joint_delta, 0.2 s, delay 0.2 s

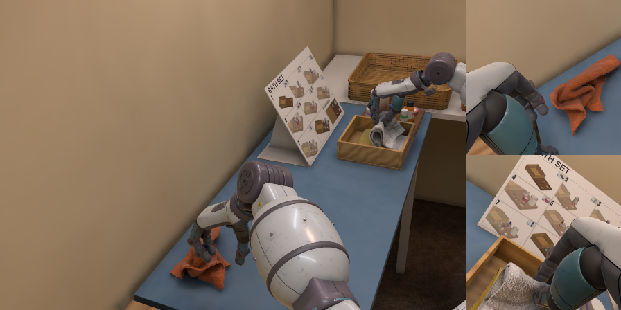R joints 3 40 32 115 48 -61 -1, 553 -593 917, 23 -2 -97, 97 -7 23, 3, tips 20 42 154, 30 65 155, 6 65 156. L joints 71 45 -56 106 37 -77 51, 759 193 940, 0 0 -100, -100 0 0, 52, tips 21 -22 153, 30 -94 155, 6 -94 155. Torso joints 500. Camera 342 943 1693, 38 -77 -50, -91 -40 -8

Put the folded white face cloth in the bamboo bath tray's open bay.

R531532463471502458523497t504528490i499482492m501490495 L500500500500500500500501t500500500i500500500m500500500
